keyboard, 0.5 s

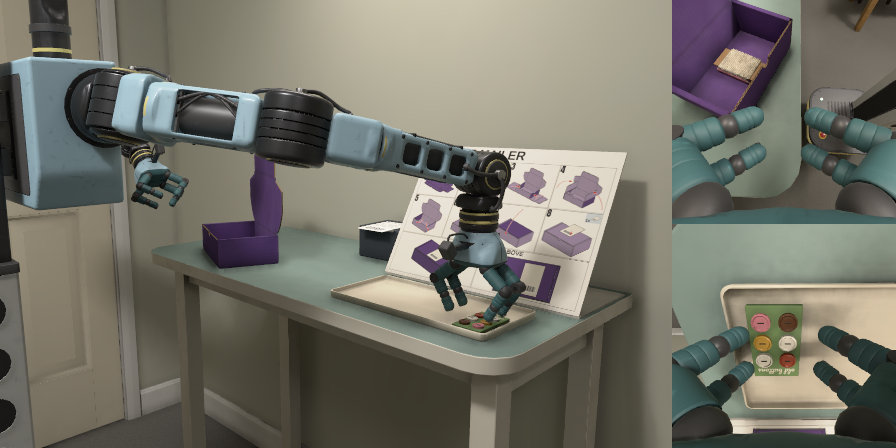R 218 303 911, 0 100 0, -70 0 71, 55, tips 19 -36 118, 19 36 118, -19 36 118, -19 -36 119. L -406 204 1450, 53 67 -52, -69 0 -72, 30, tips 19 23 109, 19 -23 109, -19 -23 109, -19 23 109. Base. Camera 1126, 0 17 98, 100 0 0

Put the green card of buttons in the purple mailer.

R> f10 s1
